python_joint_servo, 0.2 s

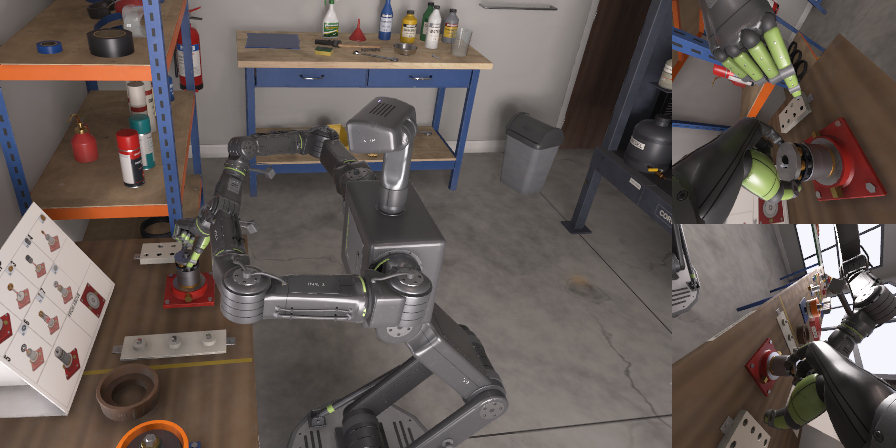R joints 76 84 -65 118 116 -59 -76, 421 -279 139, 52 4 -86, -10 100 -1, 47, tips 15 4 125, 15 90 126, 7 43 74, -10 40 66, -21 39 59. L joints 95 2 -89 88 62 -58 10, 499 -166 119, 44 10 -89, -25 97 -1, 35, tips 15 -13 124, 16 -81 125, 6 -45 63, -10 -43 56, -22 -42 50. Torso joints 358. Base. Camera 370 1039 992, -18 -82 -54, -98 17 6
right.servo_j([1.334, 1.464, -1.138, 2.062, 2.022, -1.037, -1.330])
right.gripper.move(0.047)
right.move_thumb(0.015, 0.004, 0.125)
right.move_index(0.015, 0.090, 0.126)
right.move_middle(0.007, 0.043, 0.074)
right.move_ring(-0.010, 0.040, 0.066)
right.move_little(-0.021, 0.039, 0.059)
left.servo_j([1.657, 0.039, -1.561, 1.531, 1.087, -1.013, 0.179])
left.gripper.move(0.035)
left.move_thumb(0.015, -0.013, 0.124)
left.move_index(0.016, -0.081, 0.125)
left.move_middle(0.006, -0.045, 0.063)
left.move_ring(-0.010, -0.043, 0.056)
left.move_little(-0.022, -0.042, 0.050)
torso.move(0.358)
base.move(0.000, 0.000, 0.000)

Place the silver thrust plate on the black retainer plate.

right.gripper.move(0.048)
right.move_thumb(0.016, 0.004, 0.125)
right.move_middle(0.007, 0.044, 0.074)
left.servo_j([1.653, 0.041, -1.562, 1.533, 1.082, -1.011, 0.181])
left.gripper.move(0.019)
left.move_thumb(0.016, -0.027, 0.122)
left.move_index(0.017, -0.065, 0.123)
left.move_ring(-0.010, -0.042, 0.056)
